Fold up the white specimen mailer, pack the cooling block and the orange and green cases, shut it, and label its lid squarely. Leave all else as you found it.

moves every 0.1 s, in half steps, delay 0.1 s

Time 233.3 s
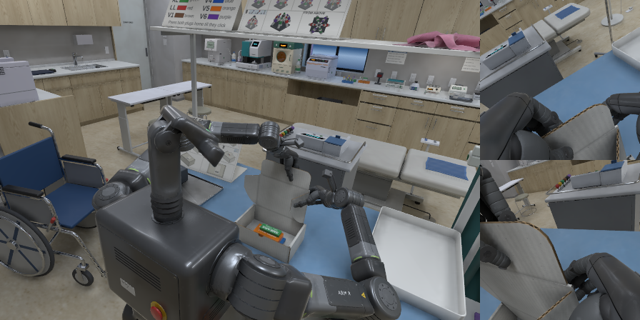C527 R567657473426561528539506592061t516505624i521581625m504581625r488581622l472584610e589653363 L558637482516598487438500421000t517461624i525448625m504448625r488450621l474451609e456596479

R512488486492498482500t499503500 Li500498500m500498500r500498500l499498500
R516484483490498481500t499503500 L496496500497498503500t500501500i499497500m500497500r500497500l500497500
R516482481491498479500t500504501 L494494500t500505500i500494500m500493500r500493500l499493500
R517482479490500477500 L494490500497498501500t499512500i499489500m500488500r500489500l499488500
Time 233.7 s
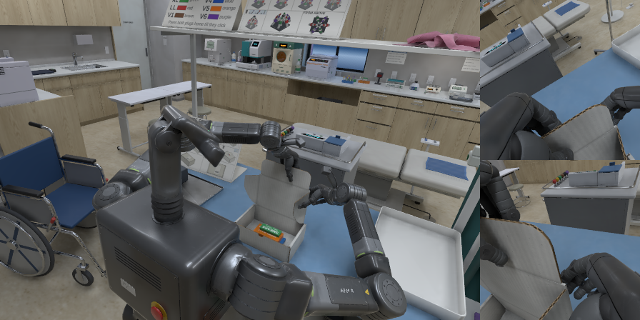C527 R570656471433570523539506592061t515506624i521582625m504582625r488582622l472585610e591649363 L558637482515598485439497421002t516463624i523445626m504446625r488447621l473448609e457596478

R518478477490500477500t500505500i500497500m500498500r500497500l500498500 L496488500t499512500i499488500m500487500r500485500l499484501
R519466469489502474500t500509500i500492500m500492500r500492500l500493500 L496474500r500490500
R519450458490506470500t500512500i500488500m500488500r500489500l500489500 L496460499r500494500l500492500
R521436448492508467500t500512500i500495500r500495500l500490500 L495444496503500499500
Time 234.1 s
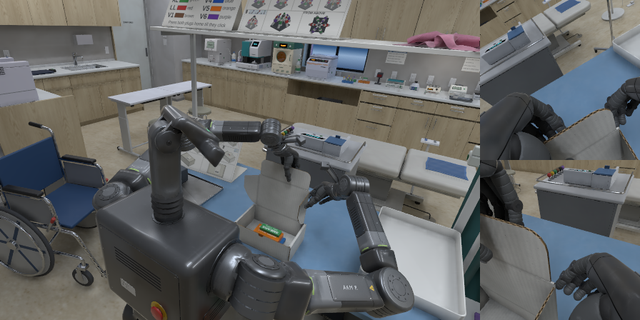C527 R576651465447583518540506591047t515514624i521576625m504577625r488576622l472580610e594641361 L558634482514598484440496420029t515475624i521431625m504431625r488432621l472431610e457594478

R518428445492510467500t500504500i500495500r500495500l500497500 L493440495l500498500
R514422449491510468500t500503500l500498500 L493438495503500497500
R507418460490510470500t500502500r500498500 L488446497t500502500i500497500m500498500r500497500l500497500
R491418490490504477500t501513497i500493498m500496499 L460462510503498497500t500508500i500492500m500492500r500492500l500492500e463478507
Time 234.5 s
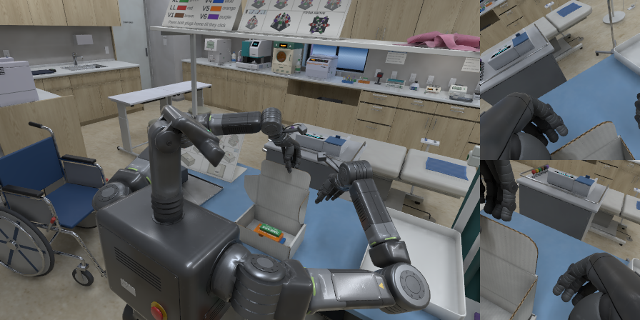C527 R580640456465592517547501588033t515522624i521570625m504570625r488570622l473573610e596634358 L558624481515598485440497420030t515476624i521431626m504431625r488430621l472428609e457591476

R474420522492502482500t500503500i500499500m499500500 L426478524501496496500t500510500i500491500m500490500r500490500l500491500e430486524
R459432544492500488500t499498500i500502500 L399488537501494496500m500493500l500493500e405496533
R452444550495500491500t499495501m500502501 L388494544499494497500i500497500e399506533
R450458549496500494500 L388496544499494497500t500501500e395510527
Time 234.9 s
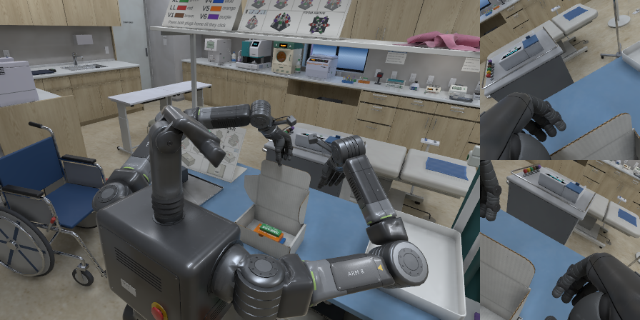C527 R578625457478597513549500587026t515527624i521568625m504569625r488570622l473572610e595623368 L547619485517598487442500419048t515485624i521422626m504421625r488421621l472419609e445588479

R453464548498500495500 L392494543e399516522
R450472551 L395496546498496499500e399518516
R444478555499500497500 L399500552498496499500e403524511
R438490559 L413518560497498497500e413532508
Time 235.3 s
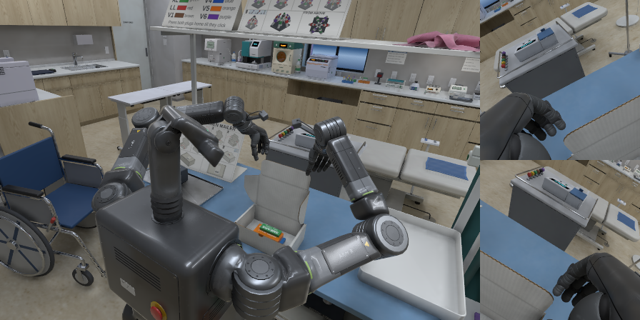C527 R568618467481598510549500587030t515525624i521569625m504570625r488570622l473572610e590617381 L526619493520597487444500417050t515486624i521421626m504421625r488420621l472418609e425591484

R435496560 L428540566495500496500
R441500556 L450564566493500495500
R448502548500500500500 L468580563493500495500
R457506539e469488539 L486588557496500494500
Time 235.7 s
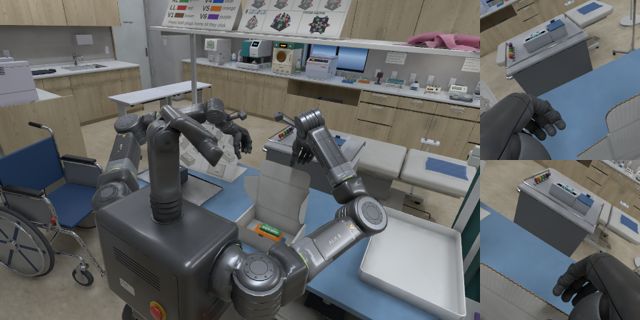C527 R556617479482598510549501587030t515525624i521569625m504570625r488570622l473572610e583613393 L511626506523596485445499416050t515486624i521421626m504421625r488420621l472418609e410598485

R458508535e471490534 L493592555496500494500
R461510532499500502500 L501592552496498494500
R463512528 L504590549496498494500
R475508518 L504558532
